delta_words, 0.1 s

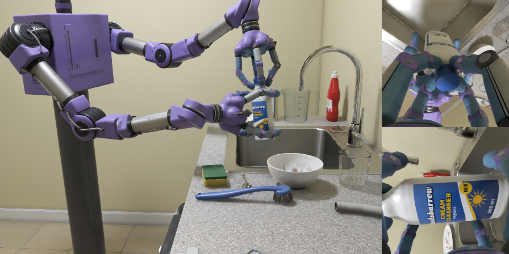R 237 300 1241, 89 13 44, -34 83 44, 158, tips 0 -89 178, 89 0 179, 0 89 179, -89 0 179. L 230 200 1266, 13 93 -35, 99 -16 -6, 31, tips 0 23 178, 21 0 178, 1 -28 178, -31 0 177. Camera 444, -1 26 96, 100 4 0

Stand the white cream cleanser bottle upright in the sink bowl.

R left 1 close 1i501500500m500500500r500500500 L up 2 tipaway 0 close 15t500483491i472500483m500527484r526498487
